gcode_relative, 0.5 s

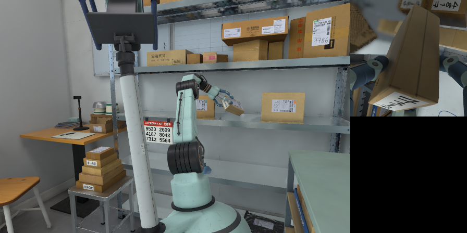R 287 -606 1045, -53 -64 -56, -67 -10 74, 66, tips 0 -37 150, 34 23 150, -37 24 150. Base. Camera -629 492 1169, 80 -58 -15, -59 -81 -2

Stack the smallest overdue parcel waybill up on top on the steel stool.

G91 G1 X0.0 Y0.0 Z0.0 A0.0 B0.0 C0.0 S50.9
M100 (base) 39.0 55.7 4.6
